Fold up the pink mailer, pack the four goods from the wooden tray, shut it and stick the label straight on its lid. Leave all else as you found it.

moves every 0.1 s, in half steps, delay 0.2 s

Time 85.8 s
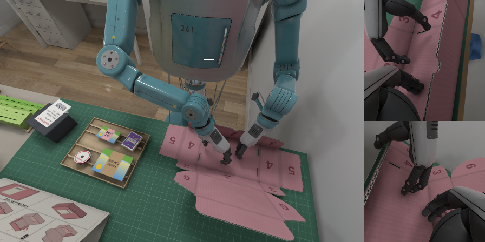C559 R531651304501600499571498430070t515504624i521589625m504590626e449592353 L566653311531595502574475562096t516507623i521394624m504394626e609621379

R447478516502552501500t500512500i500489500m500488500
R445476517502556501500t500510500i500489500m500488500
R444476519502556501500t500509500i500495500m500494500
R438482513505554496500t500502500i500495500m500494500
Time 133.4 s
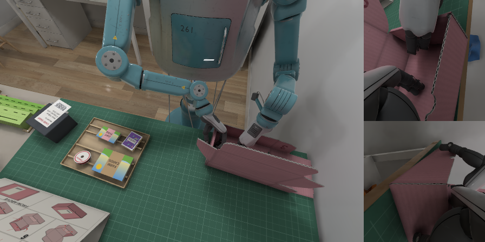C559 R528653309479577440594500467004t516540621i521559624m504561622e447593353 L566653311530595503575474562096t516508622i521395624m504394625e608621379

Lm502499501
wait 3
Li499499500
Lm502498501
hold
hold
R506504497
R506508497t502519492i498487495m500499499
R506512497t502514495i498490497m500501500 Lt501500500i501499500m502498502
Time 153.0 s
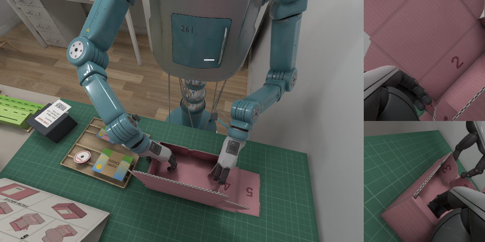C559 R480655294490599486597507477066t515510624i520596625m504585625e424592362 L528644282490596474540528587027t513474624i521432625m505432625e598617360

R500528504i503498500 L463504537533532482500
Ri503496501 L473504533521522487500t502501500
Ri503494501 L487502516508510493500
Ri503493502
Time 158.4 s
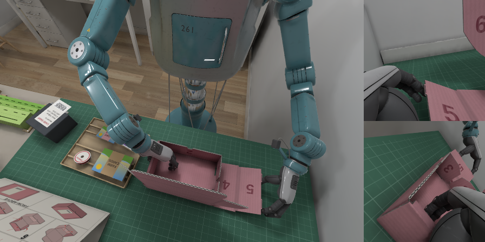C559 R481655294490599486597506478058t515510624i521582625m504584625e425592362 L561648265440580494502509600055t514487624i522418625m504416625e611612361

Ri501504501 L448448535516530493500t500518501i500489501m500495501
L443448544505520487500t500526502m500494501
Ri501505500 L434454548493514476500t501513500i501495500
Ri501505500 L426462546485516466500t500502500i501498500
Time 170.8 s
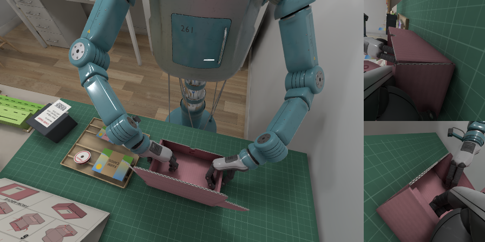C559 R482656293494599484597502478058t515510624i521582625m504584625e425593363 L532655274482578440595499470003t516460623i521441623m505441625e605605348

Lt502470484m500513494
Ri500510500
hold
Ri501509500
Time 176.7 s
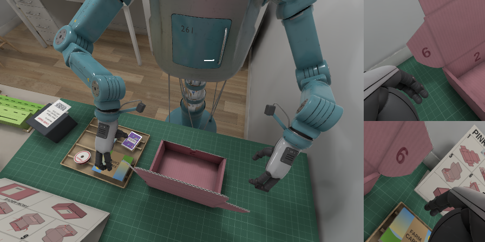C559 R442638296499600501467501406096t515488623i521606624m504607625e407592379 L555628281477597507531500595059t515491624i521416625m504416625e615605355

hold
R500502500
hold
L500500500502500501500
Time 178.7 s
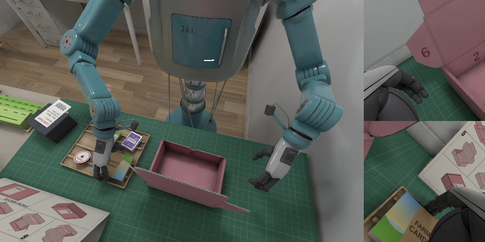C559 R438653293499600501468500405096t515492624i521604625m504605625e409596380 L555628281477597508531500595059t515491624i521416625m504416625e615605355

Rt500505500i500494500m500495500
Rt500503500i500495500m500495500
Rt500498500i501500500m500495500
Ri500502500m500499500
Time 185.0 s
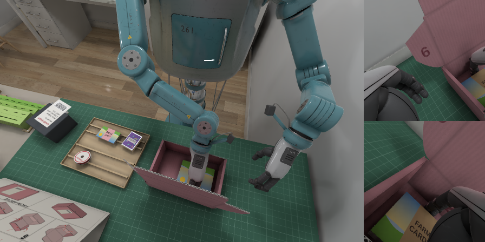C559 R514655282499600500470500405096t515490624i521604625m504605625e466590351 L555628281477597508531500595059t515491624i521416625m504416625e615605355

R498426499
R497408501t500504501i500497501m500497500e472458480
R488404505t500505501i500495501m500495500e464450478
R470416513t500505500i500496500m500495500e449460485
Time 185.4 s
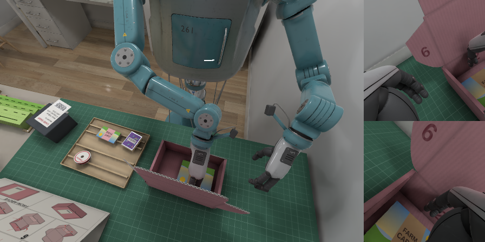C559 R513639282499600500470500404095t515492624i521602625m504603625e461585348 L556628281477597508531500595059t515491624i521416625m504416625e615605355

R440452526i500497500m500495500e425484499
R414484535i500497499m500496500e403502514
R402500539e397508525
R401502541t500499499i500501500e399506533
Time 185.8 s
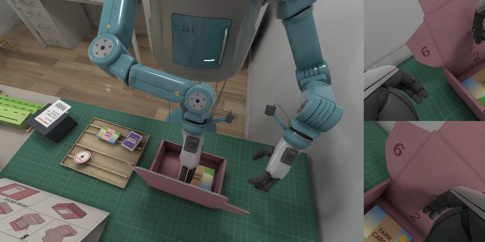C559 R502630287499600500470500404085t515497625i521597626m504597625e445580348 L556628281477597508531500595059t515491624i521416625m504416625e615605355

R401502541t500504501i500497501m500498500e404502540
R401504541t500502500i500499500m500499500e407498547
R402502539t500501500m500501500e412494552
R404502540m500501500e416492556
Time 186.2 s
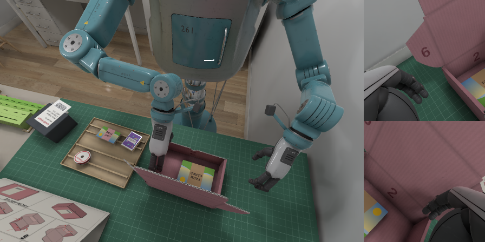C559 R478630297499600500470500404081t515499625i521595626m504595625e424581356 L555628281477597508531500595059t515491624i521416625m504416625e615605355

R405504543502504501500i500501500e420490561
R409510548500510500500e431492562
R426526555500526500500
R444544560500536500500
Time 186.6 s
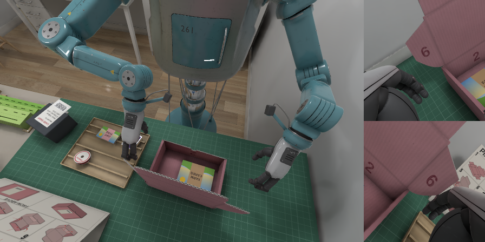C559 R458632307499600500465499406083t515498624i521596625m504596625e407579369 L555628281477597508531500595059t515491624i521416625m504416625e615605355

R464554548502528501500
R480552532502512501500
R492532514
R498510503
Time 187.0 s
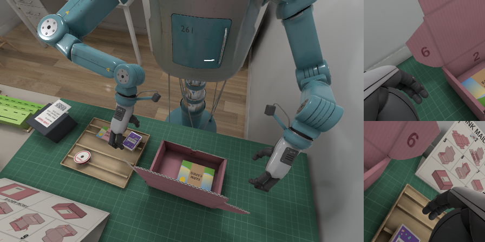C559 R451642316499600501450500413083t515498624i521596625m504596625e403584377 L555628281477597508531500595059t515491624i521416625m504416625e615605355

hold
hold
R501524498500502500500
R499548497
R498552499
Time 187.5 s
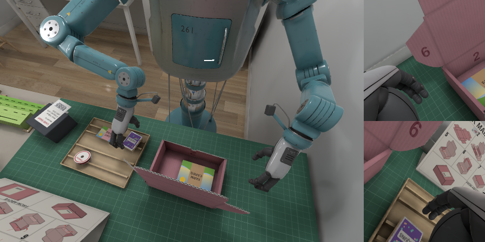C559 R452644316499600500450500413083t515498624i521596625m504596625e403585378 L555628281477597508531500595059t515491624i521416625m504416625e615605355

R500542500e507512499
R502524501
hold
hold
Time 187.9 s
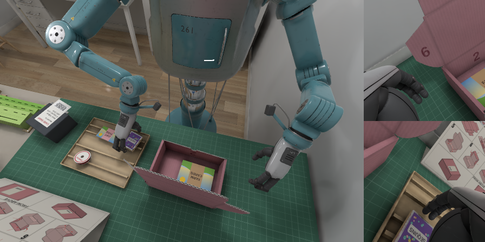C559 R451653316499600500450500414083t515498624i521596625m504596625e405588378 L555628281477597508531500595059t515491624i521416625m504416625e615605355

Rt500502500i500497500m500497500
Rt500505500i500495500m500495500
Ri500495500m500495500
Rt500504500i500495500m500495500
Rt500504500i500495500m500495500
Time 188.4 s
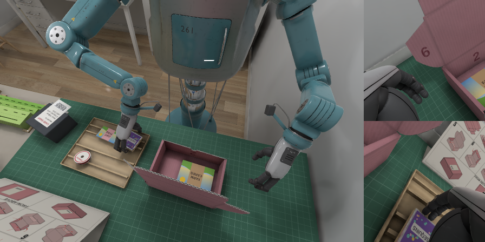C559 R451653316499600500450500414076t515502625i521592625m504592625e405588378 L555628281477597508531500595059t515491624i521416625m504416625e615605355

Rt500504500i500495500m500495500
Rt500504500i500495500m500495500
Rt500502500i500499500m500499500
Rt500506500i500497500m500499500
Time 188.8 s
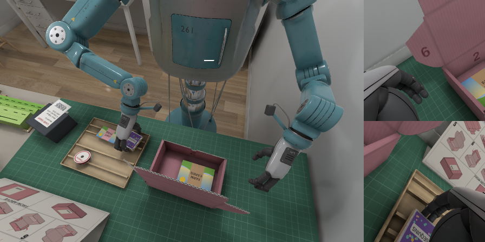C559 R451653316499600500450500414068t515504624i521587625m504587625e405588378 L555628281477597508531500595059t515491624i521416625m504416625e615605355

Rt500511500i500495500m500498500
R500496500t500511500i500494500
R500480500t500512500i500492500m500495499
R500460500
R500446500
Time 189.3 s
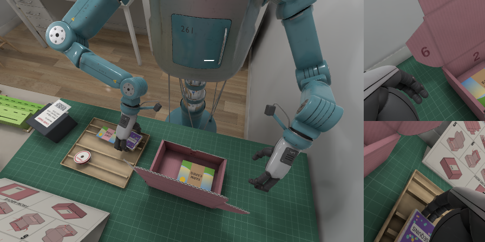C559 R451650316499600501450500414066t515506624i521586625m504587625e405588378 L555628281477597508531500595059t515491624i521416625m504416625e615605355

R501442498
R501462498
hold
hold
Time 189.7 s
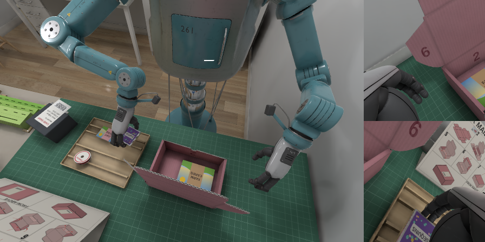C559 R452641316499600500450500414066t515506624i521586625m504587625e403584377 L556628281477597508531500595059t515491624i521416625m504416625e615605355

hold
R511484484500490500500
R526468466500480500500
R543456448500474500500e518474460
R558456441500472500500
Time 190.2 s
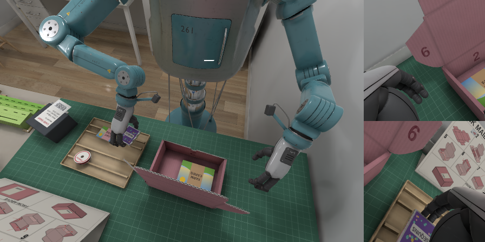C559 R454638313499600500456500410066t515506624i521586625m504587625e404583375 L555628281477597508531500595059t515491624i521416625m504416625e615605355

R573468442500480500500
R585486451500490500500
R590496454
R592498455e584504444
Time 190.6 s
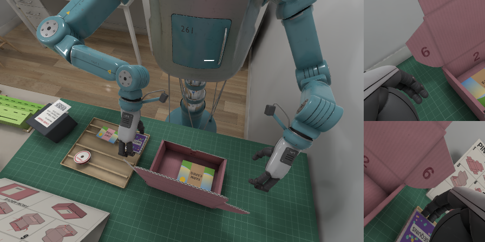C559 R469631301499600501469500405066t515506624i521586625m504587625e414581363 L555628281477597508531500595059t515491624i521416625m504416625e615605355

R593500456e586500449
R587508459e585502458
R558534470
R525558484
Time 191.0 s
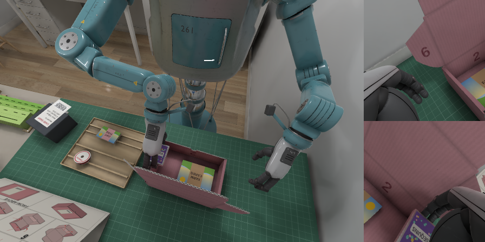C559 R486631292499600501470500405066t515506624i521586625m504587625e433581352 L555628281477597508531500595059t515491624i521416625m504416625e615605355

R502576497
R492580502
R489572503
R491558504e500520512
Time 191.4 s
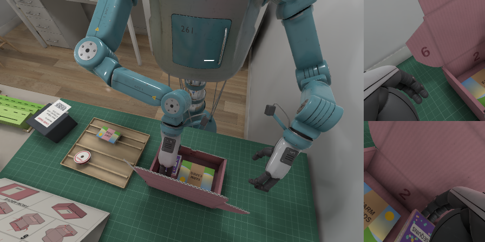C559 R491646289499600501470500405066t515506624i521586625m504587625e438588353 L555628281477597508531500595059t515491624i521416625m504416625e615605355

R496542503
R499528502
R500514500
hold
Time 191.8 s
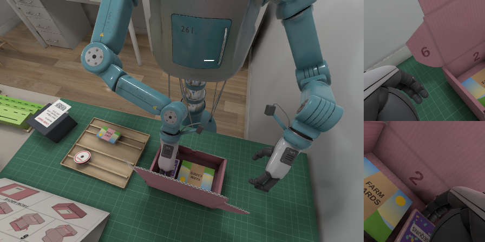C559 R490656290499600500470500405066t515506624i521586625m504587625e439592355 L555628281477597508531500595059t515491624i521416625m504416625e615605355

Rt502512500m500496500
hold
R500500500
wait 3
R500500500
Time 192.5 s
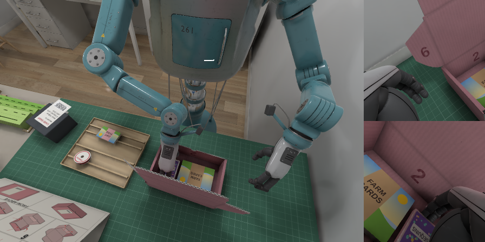C559 R490656290499600500470500405066t516506624i521586625m504587625e439592355 L555628281477597508531500595059t515491624i521416625m504416625e615605355

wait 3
Rt500511500i500493500
Rt500505500i500497500m500498500
Rt500499500i500501500m500501500
hold
Rt500499500i500502500m500502500
Rt500498500i500502500m500502500
Rt500497500i500503500m500504500
Rt500497500i500504500m500504500
hold
hold
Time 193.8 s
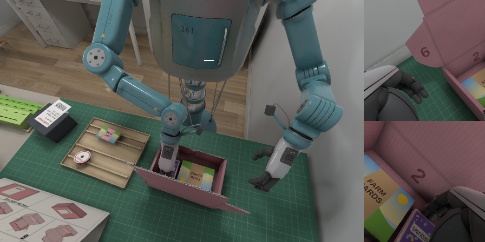C559 R490656290499600500470500405073t516502624i521590625m504591625e439592355 L555628281477597508531500595059t515491624i521416625m504416625e615605355

hold
R500484500
R502462501
R503430499
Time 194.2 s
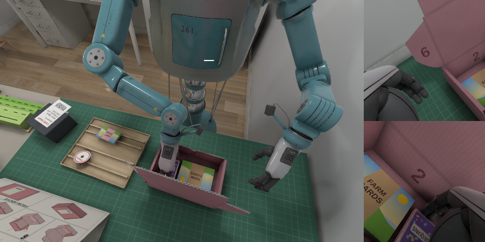C559 R490654290499600500470500405077t516501624i521592625m504593625e439591355 L555628281477597508531500595059t515491624i521416625m504416625e615605355

R506404497t499501500m500499500
R495402504t499505500i500495500m500495500e477454485
R473416515
R441446529t500505500i500496500m500496500
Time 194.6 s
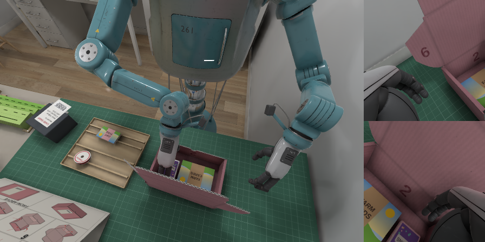C559 R489635290499600500470500405071t515503624i521589625m504590625e435584352 L556628281477597508531500595059t515491624i521416625m504416625e615605355

R415478542t500504500i500498500
R399498549t500501500i500499500
R397502550e407488565
R397506550e413482570
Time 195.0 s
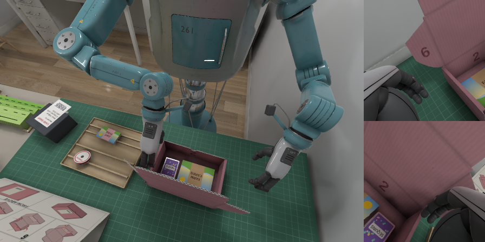C559 R474630298499600500470499405065t515507624i521587625m504587625e418581360 L555628281477597508531500595059t515491624i521416625m504416625e615605355

R398510551501504498500e420486577
R399514554501508498500e431486578
R401518555502512501500e439486580
R404524554502512501500e445480582
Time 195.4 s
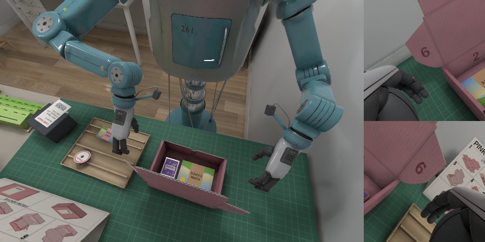C559 R452632309500600500467500406065t515507624i521587625m504587625e401578376 L555628281477597508531500595059t515491624i521416625m504416625e615605355

R405532552500510500500
R416538547500508500500
R433542538
R460532523
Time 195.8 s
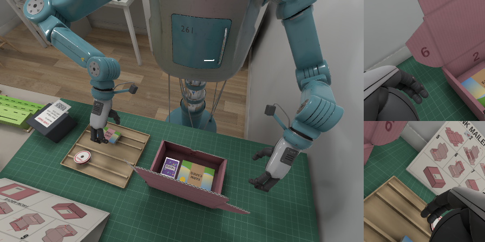C559 R432638320499600500460500408065t515507624i521587625m504587625e391574394 L555628281477597508531500595059t515491624i521416625m504416625e615605355

R483514509
R497504501
hold
hold
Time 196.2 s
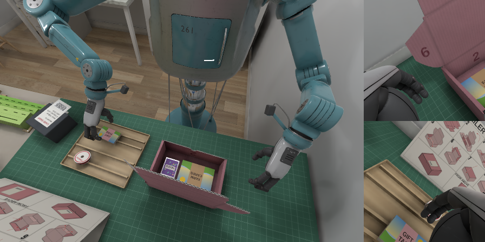C559 R427642323499600500460500409065t515507624i521587625m504587625e389574398 L556628281477597508531500595059t515491624i521416625m504416625e615605355

R500516500
R501540498
R501550498
R501544498
R500528500
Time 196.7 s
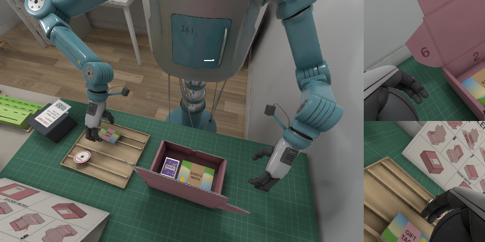C559 R427648323499600501460500409065t515507624i521587625m504587625e390577397 L555628281477597508531500595059t515491624i521416625m504416625e615605355

hold
R500502500
hold
Rt500505500i500495500m500495500
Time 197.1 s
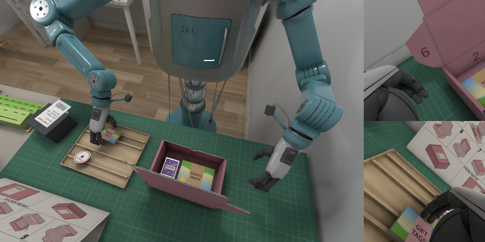C559 R427653323499600500460500409065t515507624i521587625m504587625e391579397 L555628281477597508531500595059t515491624i521416625m504416625e615605355

hold
Ri500495500m500495500
Rt500504500i500495500m500495500
Rt500504500i500495500m500495500
Rt500504500i500495500m500495500
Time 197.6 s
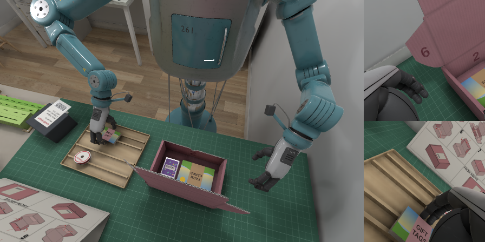C559 R427653323499600500460500409055t515511624i521581625m504582625e391579397 L555628281477597508531500595059t515491624i521416625m504416625e615605355

Rt500504500i500495500m500495500
Rt500499500i500498500m500495500
Rt500503500m500499500
Rt500508499i500497499
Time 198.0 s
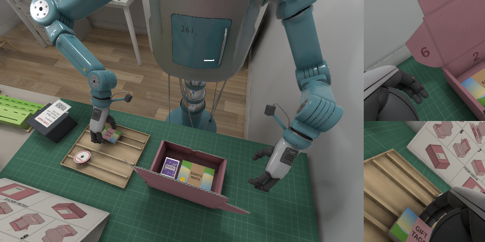C559 R427653323499600500460500409048t515513625i521576626m504576626e391579397 L555628281477597508531500595059t515491624i521416625m504416625e615605355

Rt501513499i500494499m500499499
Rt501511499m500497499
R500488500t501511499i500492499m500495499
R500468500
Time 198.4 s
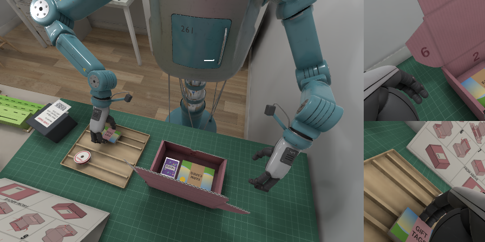C559 R427653323499600500460500409046t515516624i521576625m504577625e391579397 L555628281477597508531500595059t515491624i521416625m504416625e615605355

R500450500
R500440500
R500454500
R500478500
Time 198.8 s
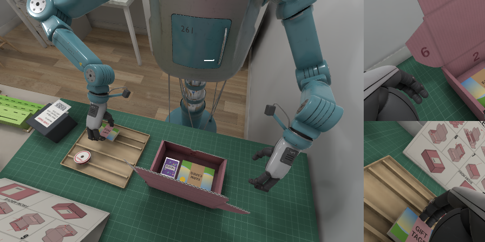C559 R427644323499600500460500409046t515515625i521576625m504576625e390575398 L555628281477597508531500595059t515491624i521416625m504416625e615605355

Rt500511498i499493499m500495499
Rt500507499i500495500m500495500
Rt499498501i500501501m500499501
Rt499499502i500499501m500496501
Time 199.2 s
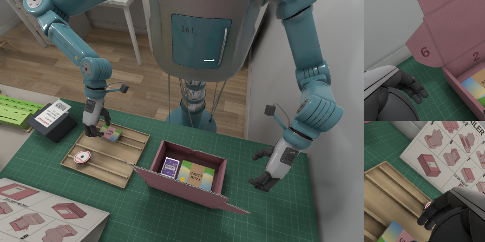C559 R427641323499600500460500409026t516528623i521567624m504570625e389574398 L555628281477597508531500595059t515491624i521416625m504416625e615605355

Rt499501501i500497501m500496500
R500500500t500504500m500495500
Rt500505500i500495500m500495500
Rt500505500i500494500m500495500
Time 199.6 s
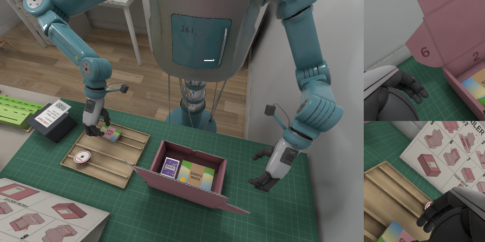C559 R427641323499600500460500409021t515529624i521564626m504565625e389574398 L555628281477597508531500595059t515491624i521416625m504416625e615605355

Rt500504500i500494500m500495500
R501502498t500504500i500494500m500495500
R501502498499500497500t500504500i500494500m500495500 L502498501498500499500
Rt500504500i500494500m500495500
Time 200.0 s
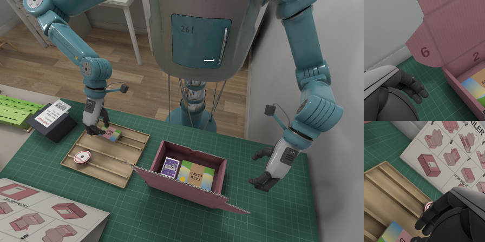C559 R427641323499600500460500409010t515533624i521558626m504560625e389574398 L555628281477597508531500595059t515491624i521416625m504416625e615605355

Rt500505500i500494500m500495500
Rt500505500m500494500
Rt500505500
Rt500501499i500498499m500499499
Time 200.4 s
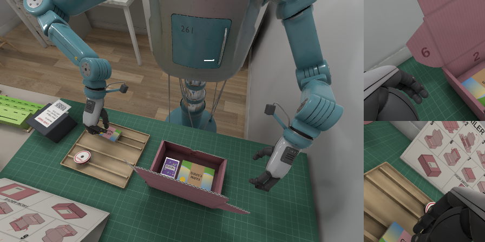C559 R427641323501600500460500409000t515539625i521551626m504552626e389574399 L556628281477597507531500595059t515491624i521416625m504416625e615605355

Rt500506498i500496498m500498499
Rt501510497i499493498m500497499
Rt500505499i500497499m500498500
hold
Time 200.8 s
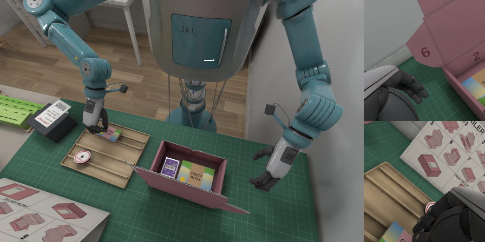C559 R427641323501600500460500409000t515542624i521551626m504550625e389574399 L556628281477597507531500595059t515491624i521416625m504416625e615605355

hold
Rt501503499i499497499m500500499
Rt500495500i500506501m500508501
Rt500480501i500517502m500523503
Rt500472501i501527501m500531501
Rt500475500i500526499m500523499
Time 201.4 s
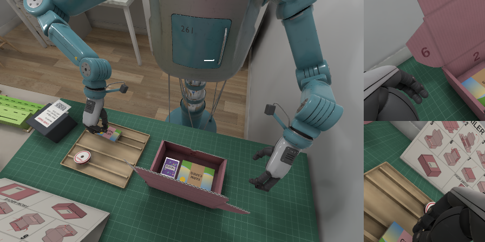C559 R427641323501600500460500409001t515539624i521554626m504555626e389574399 L556628281477597507531500595059t515491624i521416625m504416625e615605355

Rm500513498
hold
hold
hold
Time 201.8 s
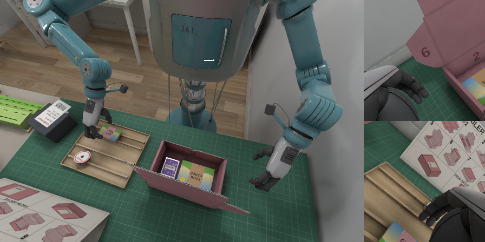C559 R427641323501600500460500409056t515511625i522582626m504582625e389574399 L556628281477597507531500595059t515491624i521416625m504416625e615605355

hold
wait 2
R501518507
R502538513
R503548511
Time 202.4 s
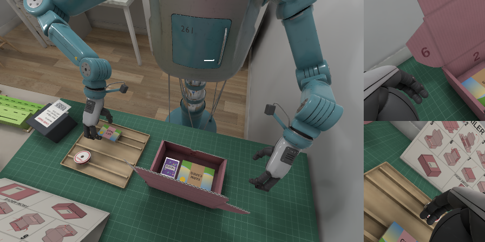C559 R427642323500600500460500409058t515510625i522583626m504584625e389574399 L556628281477597507531500595059t515491624i521416625m504416625e615605355

R502544505
R501538503 L502500501
R499528502
R500516500
